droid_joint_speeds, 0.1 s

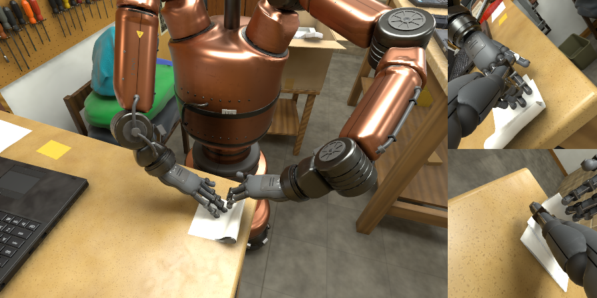R joints -25 77 -27 77 -114 -42 52, 517 45 897, 3 -7 -100, 1 100 -6, 24, tips 47 87 62, 21 117 85, 4 130 84, -15 118 86. L joints 50 77 58 74 -41 62 -82, 510 199 939, -8 -11 -99, -6 99 -10, 0, tips 46 -87 63, 18 -88 105, 3 -90 105, -11 -90 102. Torso joints 249. Camera 851 220 1416, -70 -19 -69, -28 96 2

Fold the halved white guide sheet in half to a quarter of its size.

[-0.01, 0.01, 0.00, -0.02, 0.00, 0.00, 0.02, 0.72, 0.000, 0.000, 0.000, 0.000, 0.000, 0.000, 0.000, 0.000, 0.000, 0.000, 0.000, 0.000, 0.07, 0.03, -0.01, -0.13, 0.02, 0.10, -0.17, 1.00, 0.000, 0.000, 0.000, 0.000, 0.000, 0.000, 0.000, 0.000, 0.000, 0.000, 0.000, 0.000, 0.000]
